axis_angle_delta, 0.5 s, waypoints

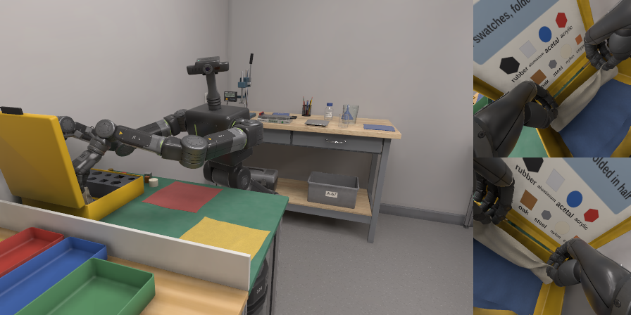R 730 -218 891, 0 0 -100, 94 35 1, 0, tips 16 45 122, 20 59 125, 4 58 125, -12 53 121, -28 55 109. L 684 -61 897, 0 -14 -99, -100 -5 0, 0, tips 16 -45 122, 21 -58 125, 4 -57 123, -12 -54 122, -27 -56 109. Base. Camera 1084 974 1307, -74 -61 -29, -64 77 2

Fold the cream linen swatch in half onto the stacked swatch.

right position: -0.5 -0.2 -0.6; thumb: 0.1 1.2 -0.5; index: 0.0 -1.0 -0.3; middle: 0.1 -0.5 -0.2; ring: 0.0 0.0 0.0; little: 0.0 0.0 0.0
left position: 1.1 0.3 -1.0; rotation: -0.14 -0.62 -0.77 0.1; thumb: 0.2 -1.2 -0.5; index: -0.1 1.1 -0.4; middle: 0.0 0.0 0.0; ring: 0.0 0.0 0.0; little: 0.0 -0.1 0.0
